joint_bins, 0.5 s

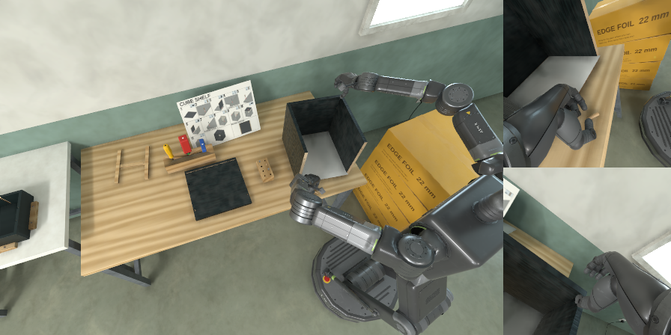R joints 106 17 -117 55 70 -54 68, 726 -179 1103, 19 -7 -98, 94 -27 20, 47, tips 15 16 125, 21 78 125, 4 78 125, -12 78 121, -28 80 109. L joints 81 28 -132 72 -16 26 108, 455 111 775, -23 -11 -97, -44 90 0, 9, tips 17 -30 107, 18 -64 107, 6 -44 74, -10 -40 66, -22 -39 60. Torso joints 360. Base. Camera 99 691 2033, 44 -25 -86, -52 -85 -2

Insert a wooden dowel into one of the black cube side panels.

128 128 128 128 128 128 128 125 128 128 128 128 128 128 128 128 128 128 128 128 128 128 128 120 125 132 119 129 130 123 24 128 128 128 128 128 128 128 128 128 128 128 128 128 128 128 128 128 128 128
